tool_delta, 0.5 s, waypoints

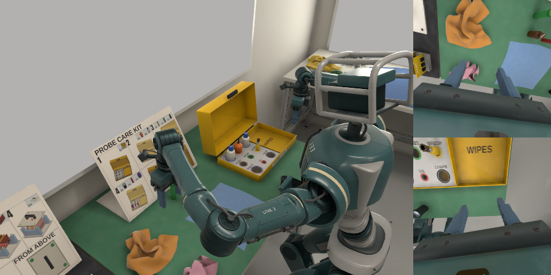R 409 769 1309, -1 100 2, 42 -1 91, 61. L -109 721 745, -1 100 0, 59 1 81, 62. Base. Camera 1753, 0 56 83, 100 0 0

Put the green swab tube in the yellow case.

R500500500 L579593530499501501492 B500500500
